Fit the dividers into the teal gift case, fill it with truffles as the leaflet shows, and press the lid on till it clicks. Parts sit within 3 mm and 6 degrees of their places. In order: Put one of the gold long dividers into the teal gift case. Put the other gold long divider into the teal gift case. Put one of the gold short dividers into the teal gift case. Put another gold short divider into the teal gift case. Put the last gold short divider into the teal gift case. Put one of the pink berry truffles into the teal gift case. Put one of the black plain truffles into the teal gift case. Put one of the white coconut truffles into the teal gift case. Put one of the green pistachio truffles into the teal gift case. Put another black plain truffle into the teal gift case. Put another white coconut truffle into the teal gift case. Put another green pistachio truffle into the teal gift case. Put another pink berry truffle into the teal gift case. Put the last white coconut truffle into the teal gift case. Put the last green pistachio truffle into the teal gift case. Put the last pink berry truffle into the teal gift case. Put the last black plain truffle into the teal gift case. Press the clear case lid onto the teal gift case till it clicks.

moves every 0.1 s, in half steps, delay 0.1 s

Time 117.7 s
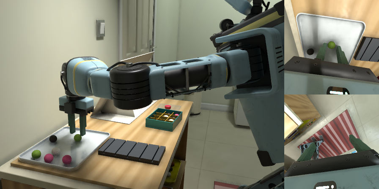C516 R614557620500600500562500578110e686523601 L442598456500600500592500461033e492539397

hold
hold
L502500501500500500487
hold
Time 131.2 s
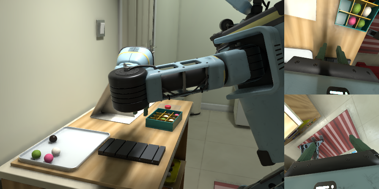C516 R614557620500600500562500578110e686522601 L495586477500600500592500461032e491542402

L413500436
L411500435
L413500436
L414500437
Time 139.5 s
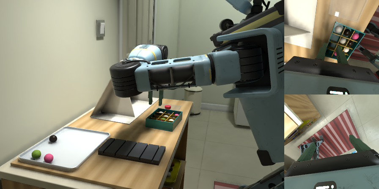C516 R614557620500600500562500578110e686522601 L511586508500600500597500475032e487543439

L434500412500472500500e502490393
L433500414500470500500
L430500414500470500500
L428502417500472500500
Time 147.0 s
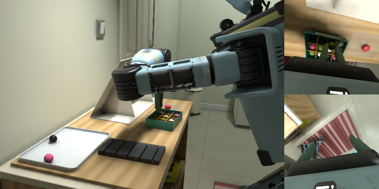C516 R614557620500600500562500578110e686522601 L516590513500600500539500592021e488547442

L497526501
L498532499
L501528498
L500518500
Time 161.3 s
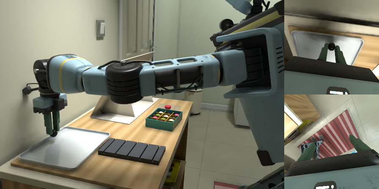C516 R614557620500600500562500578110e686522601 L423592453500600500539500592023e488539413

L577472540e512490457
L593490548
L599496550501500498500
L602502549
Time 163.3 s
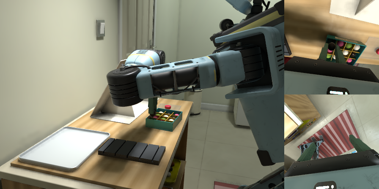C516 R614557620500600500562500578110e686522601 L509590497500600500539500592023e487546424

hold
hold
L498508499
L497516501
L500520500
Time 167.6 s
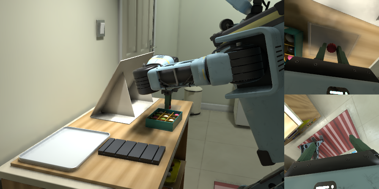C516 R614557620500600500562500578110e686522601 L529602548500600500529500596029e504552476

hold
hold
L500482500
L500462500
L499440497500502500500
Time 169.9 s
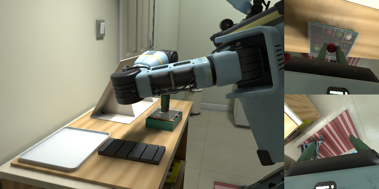C516 R614557620500600500562500578110e686522601 L522591505501600500539500592028e488549438

L500510500
L500510500
L500508500
L500508500
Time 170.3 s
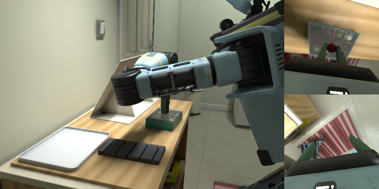C516 R614557620500600500562500578110e686522601 L522593505501600500539500592028e488550437

L500508500
L500506500
L500506500
L500506500
L500500500
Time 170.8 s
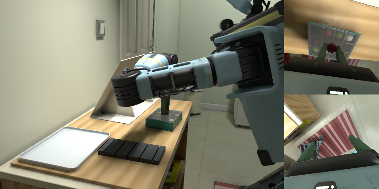C516 R614557620500600500562500578110e686522601 L522594505501600500539500592028e489550437

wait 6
L500504500
L500506500
L500510500
L500512500
L500514500
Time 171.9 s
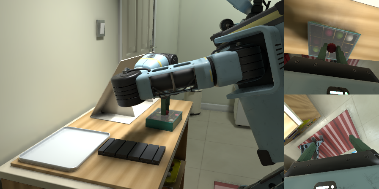C516 R614557620500600500562500578110e686522601 L522594505501600500539500592028e489550437

L503516499
hold
L500500500
hold
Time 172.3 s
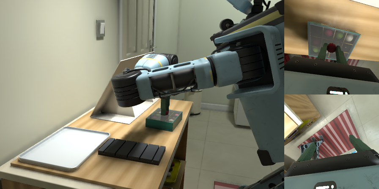C516 R614557620500600500562500578110e686522601 L522594505500600500539500592028e489551437

hold
hold
hold
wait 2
L500500500501500498517
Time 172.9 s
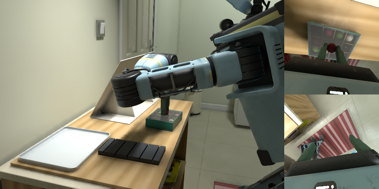C516 R614557620500600500562500578110e686522601 L522594505501600500539500592028e489551437

hold
hold
hold
L500498500
L500482500
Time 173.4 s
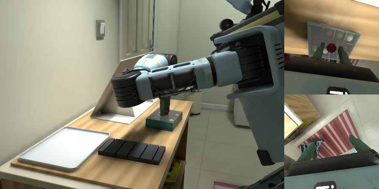C516 R614557620500600500562500578110e686522601 L522594505502600500539499592045e489551437

L503462499
L508438498e491454510
L516420494e490434515
L533420486e491426513
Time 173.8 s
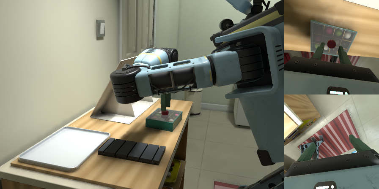C516 R614557620500600500562500578110e686522601 L523586505502600501539499592045e488546438

L547432481e495432514
L546450483e499452516
L535468487
L519486493
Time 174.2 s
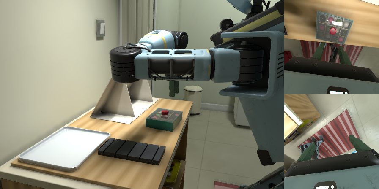C516 R614557620500600500562500578110e686522601 L532571502501600501539499592045e486532441

hold
L500500500
hold
hold
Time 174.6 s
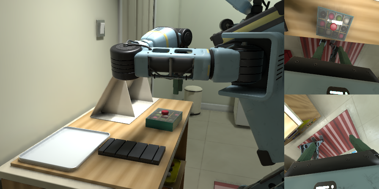C516 R614557620500600500562500578110e686522601 L534569501501600501539499592045e486531442

hold
hold
hold
hold
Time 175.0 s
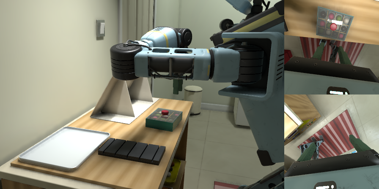C516 R614557620500600500562500578110e686522601 L534569501502600501539499592045e486531442

hold
hold
hold
hold
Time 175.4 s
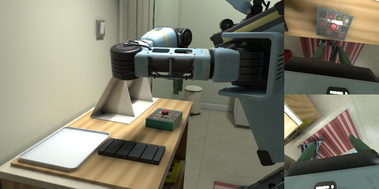C516 R614557620500600500562500578110e686522601 L534569501502600501539499592045e486531442

done
